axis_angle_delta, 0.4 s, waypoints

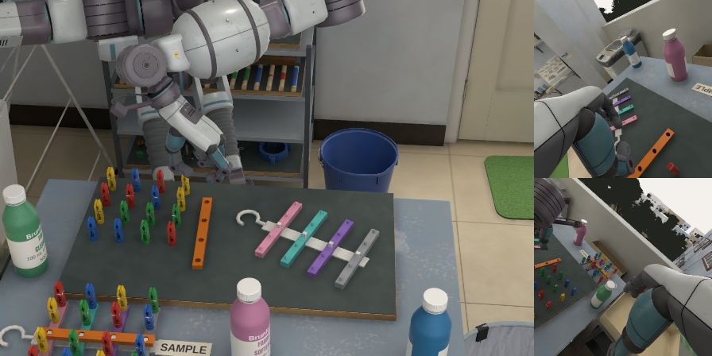R 550 -479 362, 0 0 -100, 100 0 0, 119, tips 21 -14 152, 30 130 154, 6 130 155. L 760 -94 171, 1 1 -100, -58 -81 -1, 15, tips 24 -33 134, 26 -83 135, 8 -54 93. Camera 2087 -288 1240, -76 19 -63, 25 97 -1

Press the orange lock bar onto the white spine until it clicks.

right position: 0.0 0.0 0.0; rotation: 0.52 -0.67 0.52 0.1
left position: -0.8 0.0 -10.3; rotation: -0.03 0.04 1.00 16.3; gripper: 1.5; thumb: 0.0 0.0 0.0; index: 0.0 0.0 0.0; middle: 0.0 0.0 0.0
